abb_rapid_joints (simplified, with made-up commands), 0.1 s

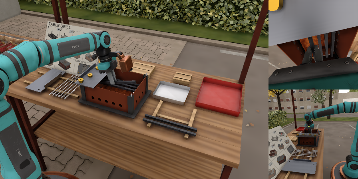R joints -8 -6 109 -16 76 85, 599 13 124, 7 -25 -97, 96 27 0, 11. Base. Camera -106 -711 796, 62 52 -59, 64 -77 0
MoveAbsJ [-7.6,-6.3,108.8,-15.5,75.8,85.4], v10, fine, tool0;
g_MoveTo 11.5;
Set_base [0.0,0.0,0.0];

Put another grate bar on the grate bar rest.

MoveAbsJ [-5.2,-6.1,107.8,-15.4,75.9,82.9], v100, fine, tool0;
g_MoveTo 0.5;
Set_base [-0.1,0.0,0.0];
